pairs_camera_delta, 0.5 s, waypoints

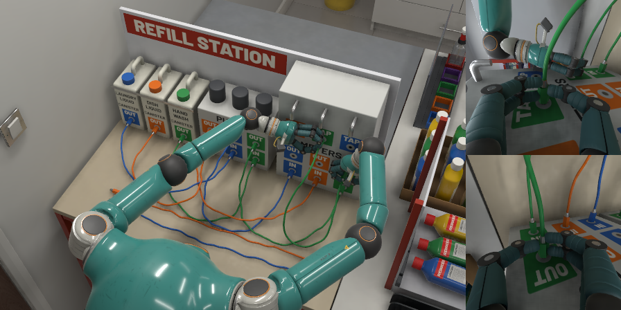R 353 77 1865, -18 40 90, -89 -45 2, 7, tips 0 -13 130, 12 9 131, -12 13 132. L 274 -29 1790, 93 36 -5, -17 55 82, 7, tips 0 13 130, 12 -9 132, -12 -12 130. Base. Camera 1623, -3 -64 -77

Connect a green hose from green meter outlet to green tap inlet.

R: position x=+6 y=-11 z=+9 rotation rx=+0.5 ry=+0.2 rz=+0.1 grip=-7 thumb thumb_x=+0 thumb_y=+27 thumb_z=-24 index index_x=+0 index_y=-22 index_z=-17 middle middle_x=+0 middle_y=-26 middle_z=-18 | L: position x=+3 y=-13 z=+13 rotation rx=+0.0 ry=-0.5 rz=-0.6 grip=-7 thumb thumb_x=+0 thumb_y=-26 thumb_z=-23 index index_x=+0 index_y=+23 index_z=-17 middle middle_x=+0 middle_y=+23 middle_z=-16 | base forward=+0 left=+0 turn_left=+0.0
